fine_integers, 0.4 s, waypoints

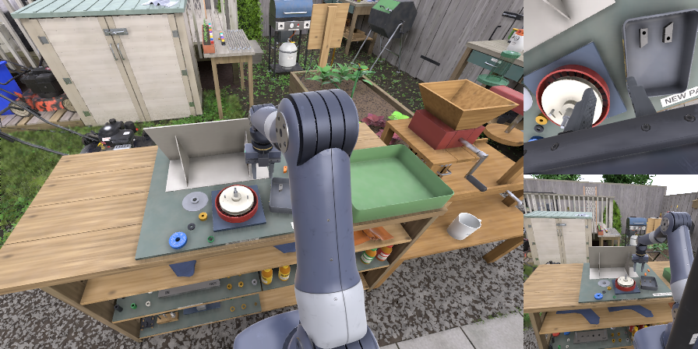R 577 10 134, 1 0 -100, -16 -99 0, 44. Base. Camera 21 136 690, 70 -15 -70, -22 -98 0
57700,982,13374,-31308,2525,-98,4406,0,0,0

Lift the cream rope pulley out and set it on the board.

55515,9655,14374,-31344,513,-2,4406,1,-25,0
